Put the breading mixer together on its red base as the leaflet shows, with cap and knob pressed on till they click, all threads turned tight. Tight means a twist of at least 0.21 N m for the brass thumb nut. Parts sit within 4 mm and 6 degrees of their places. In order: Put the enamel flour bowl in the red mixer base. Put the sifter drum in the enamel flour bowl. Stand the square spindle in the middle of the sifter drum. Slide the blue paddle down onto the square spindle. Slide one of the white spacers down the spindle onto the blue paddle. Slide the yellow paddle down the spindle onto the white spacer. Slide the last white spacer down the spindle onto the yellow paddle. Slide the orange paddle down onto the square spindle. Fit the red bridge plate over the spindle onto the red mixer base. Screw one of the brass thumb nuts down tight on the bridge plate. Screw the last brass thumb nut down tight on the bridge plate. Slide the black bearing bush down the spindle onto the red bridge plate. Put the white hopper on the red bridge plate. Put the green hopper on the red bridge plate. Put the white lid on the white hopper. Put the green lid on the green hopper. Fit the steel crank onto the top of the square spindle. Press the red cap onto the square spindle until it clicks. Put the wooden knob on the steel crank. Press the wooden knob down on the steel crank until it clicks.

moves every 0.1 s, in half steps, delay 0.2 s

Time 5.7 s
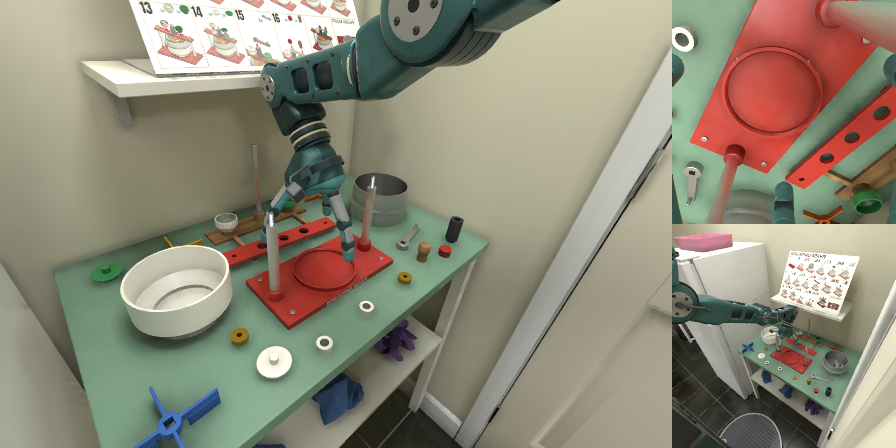C532 R495577367500600500428500570148t500416653i573542653m427542653e524494335

hold
E497491
E490470
E483448
E481440
E485454
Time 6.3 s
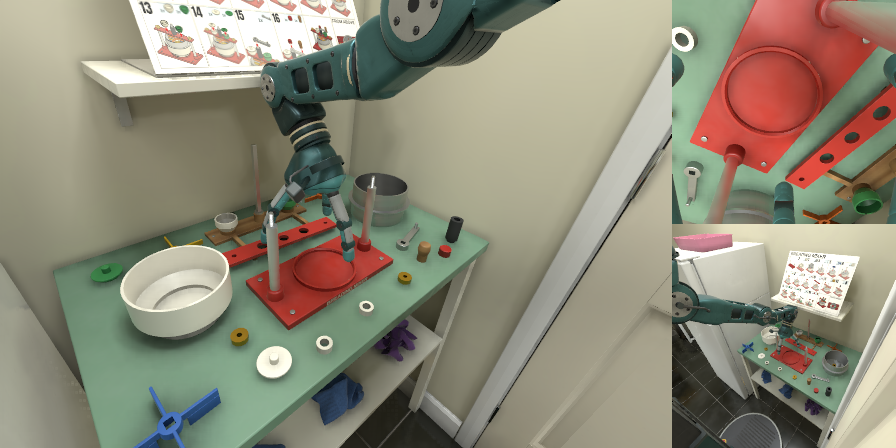C532 R495577367500600500428500570148t500416653i573542653m427542653e524494335

hold
hold
hold
hold
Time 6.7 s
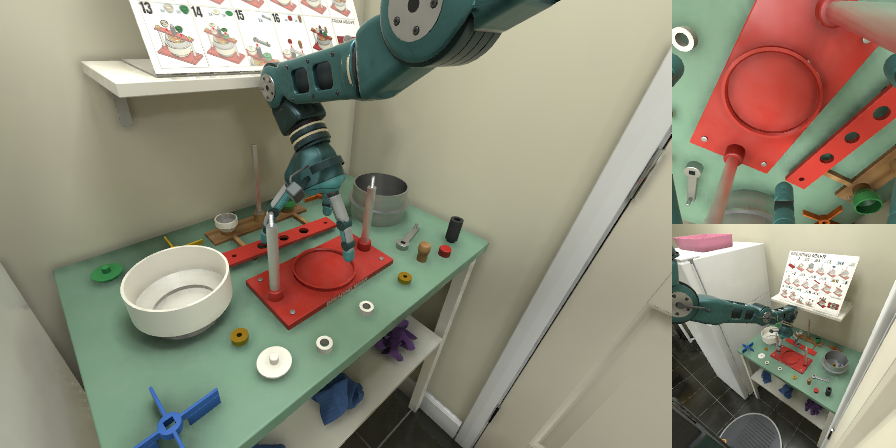C532 R495577367500600500428500570148t500416653i573542653m427542653e524494335

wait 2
R488500499502492504500
R476500499506482509500
R464502498509474512500
R457502498512470514500
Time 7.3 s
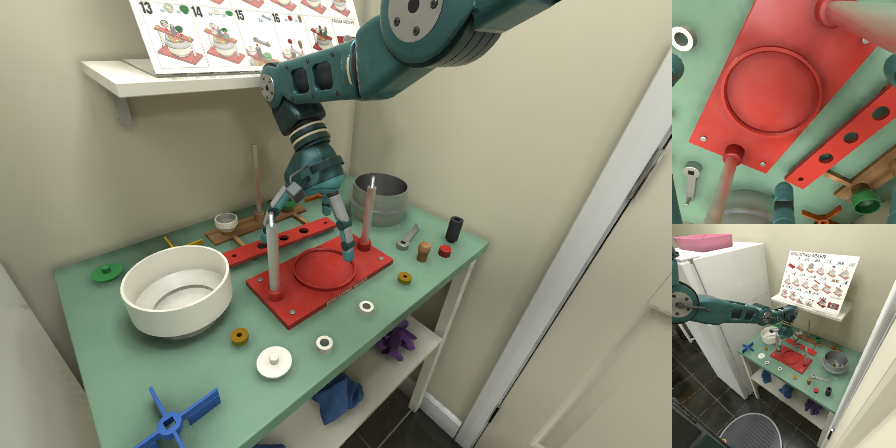C532 R493577367498600501426498567148t500416653i573542653m427542653e524496333

R452502497515466514500
R454502495515464514500
R458502493514464511500
R463500490514464511500
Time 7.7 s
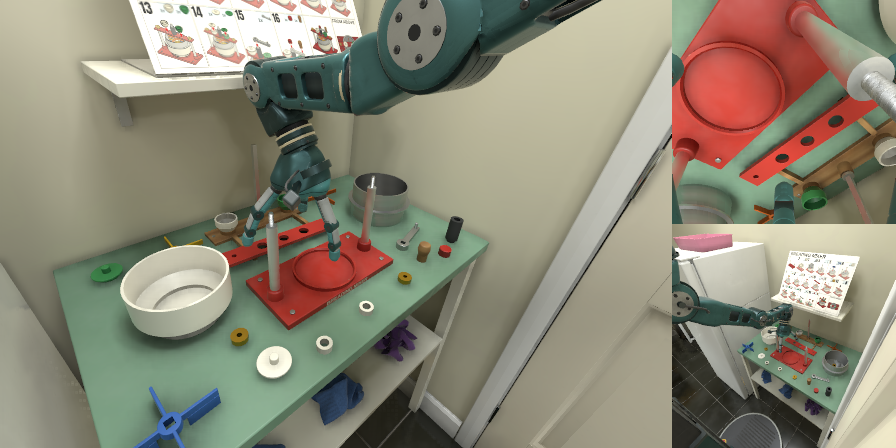C532 R484577367487599508413485548148t500416653i573542653m427542653e523500327

R469496484514462508500
R477494480514462505500
R482492477512462501500
R488490473510462500500
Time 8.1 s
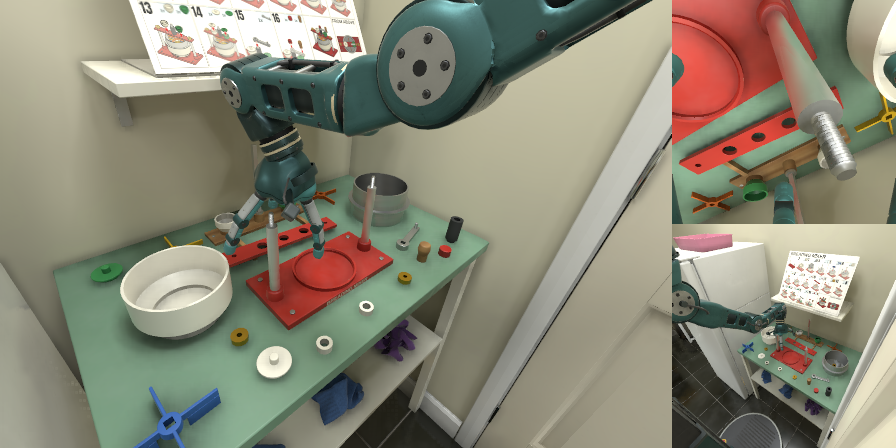C532 R476577364478597513405476521148t500416653i573542653m427542653e524507320

R496488469510462497500
R501486466510462497500
R503484462508460496500
R504484461506460495500
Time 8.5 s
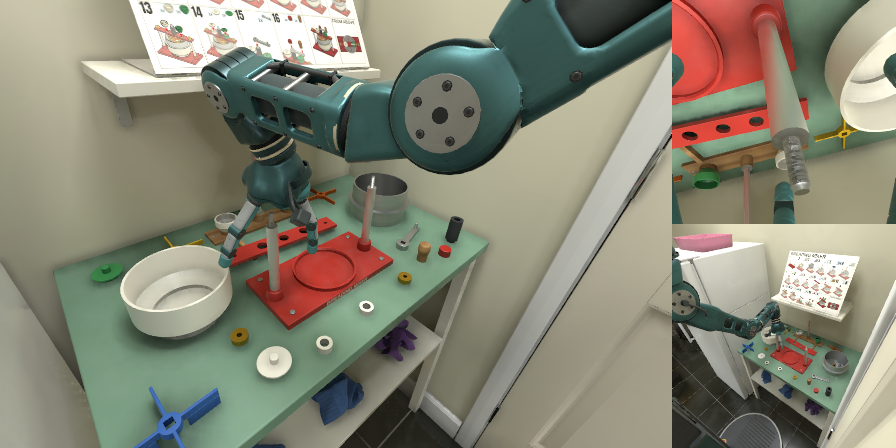C532 R474575358475596513403476492148t500416653i573542653m427542653e527513312

R506484459506462495500
R506484459506462495500
R505484456506460495500
R505482456506460495500
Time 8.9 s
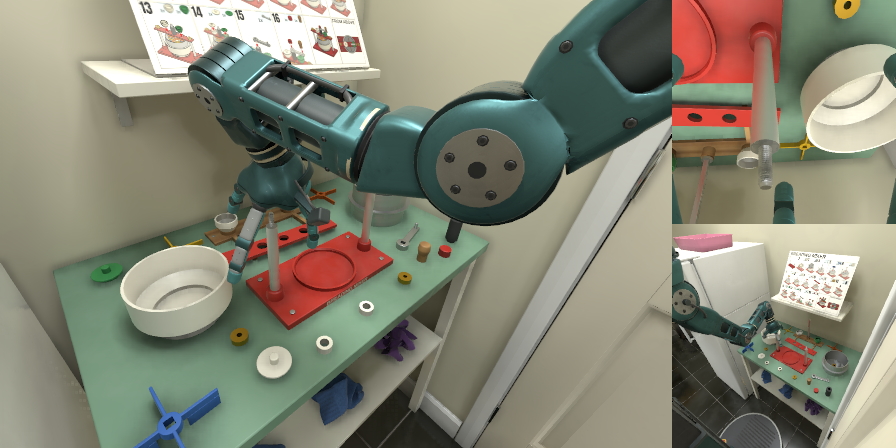C532 R475571350475596511409480464148t500416653i573542653m427542653e532518305

R505480454508462496500
R504480451508462496500
R506480449509460494500
R505478446508460493500
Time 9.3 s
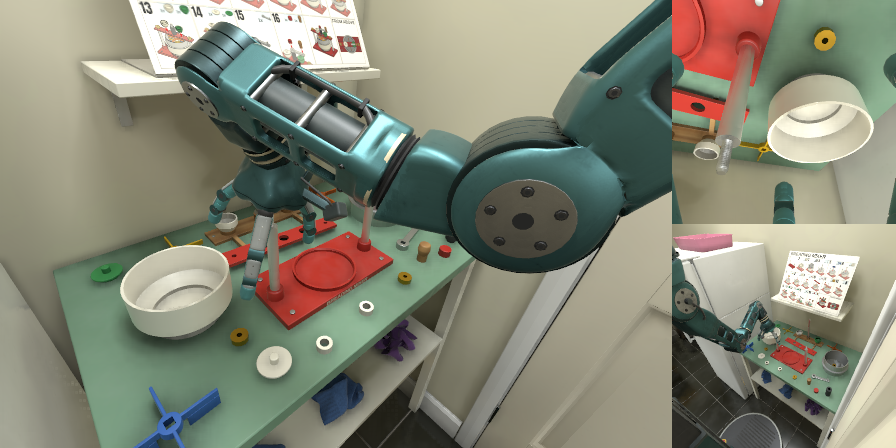C532 R476567341475596509423486438148t500416653i573542653m427542653e537523298

R505476446506462495500
R502474447506462495500
R502472447508462496500
R502470447506460495500
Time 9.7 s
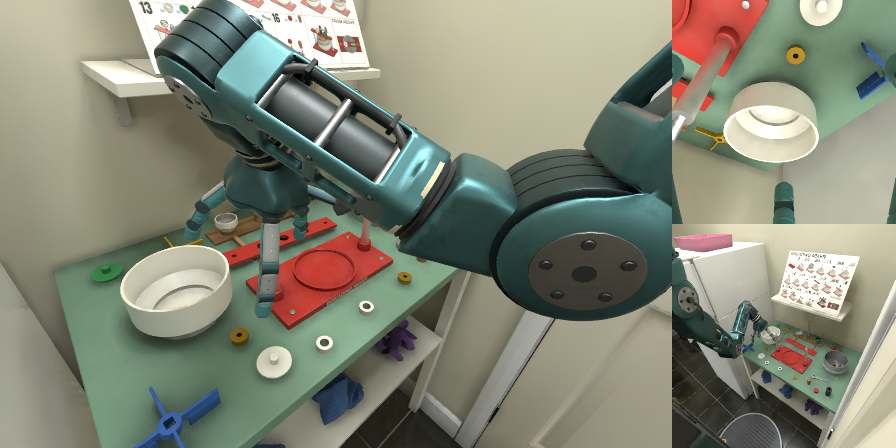C532 R478562329477597508443493418148t500416653i573542653m427542653e541526292

R503468450506460495500
R499468452506462495500
R500472457506468495500
R499474464505472496500
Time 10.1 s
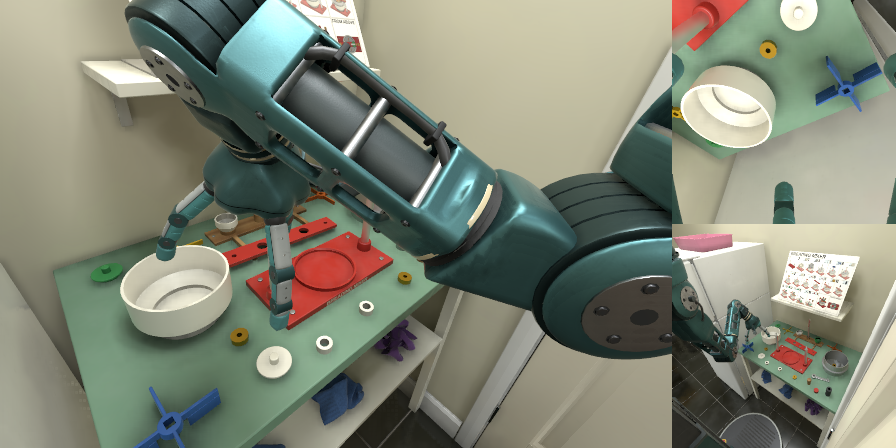C532 R478556318478597507468499405148t500416653i573542653m427542653e544527287

R500480473502478497500
R500486480501484498500
R500494490
hold
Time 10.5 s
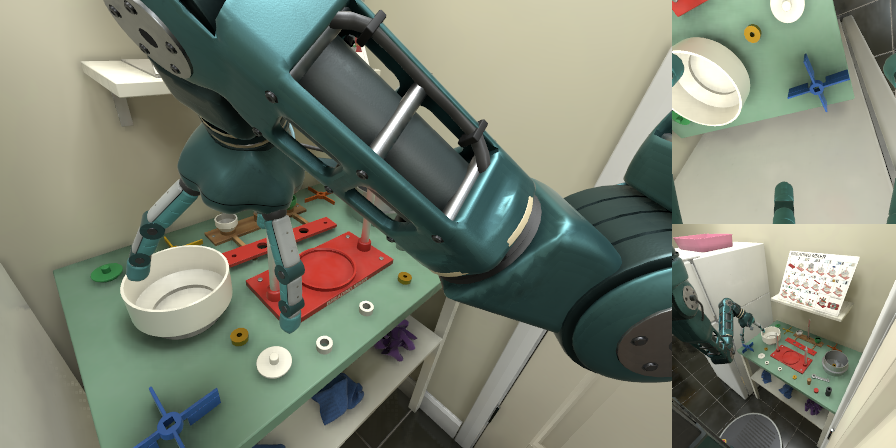C532 R478551311480598506487503401148t500416653i573542653m427542653e545527285

hold
R500500500
Rt500496498i504502498m496502498
Rt500488493i511506494m489506494
Rt500481487i517510488m483510488
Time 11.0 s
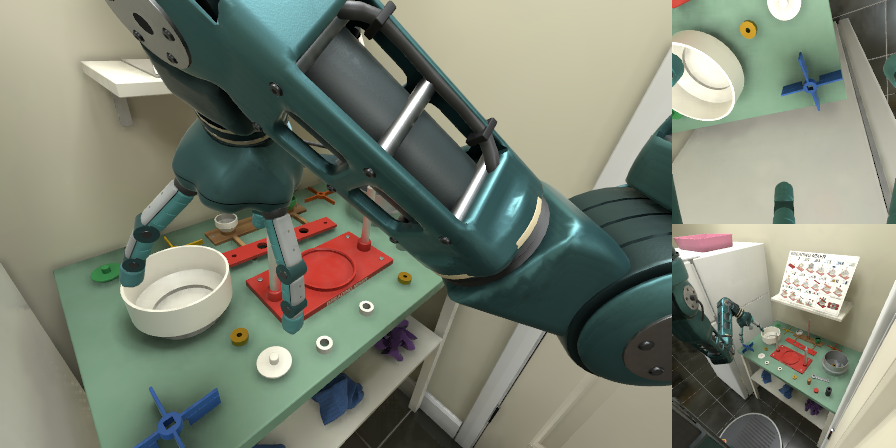C532 R478550311480598506489503401148t500415652i573542652m427542652e545527285

Rt500481486i518510487m482510487
Rt500487490
Rt500494495
hold
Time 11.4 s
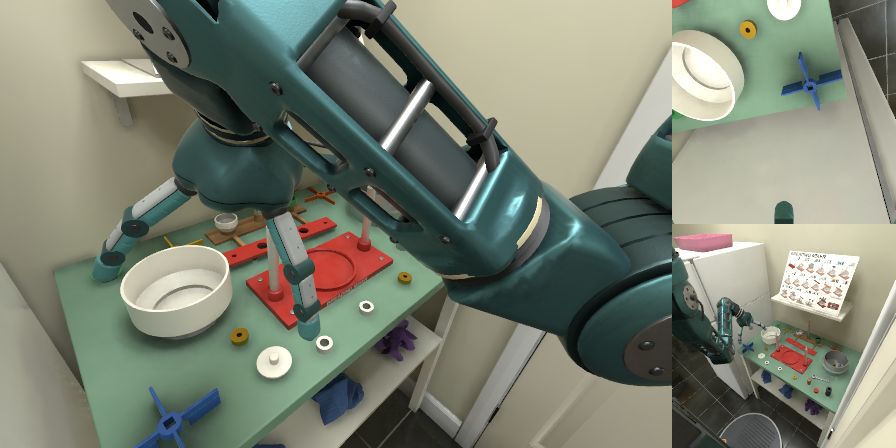C532 R478550311480598506489503401148t500393637i592553640m408553640e545527285

hold
hold
B501500494
B502500485
B504500472
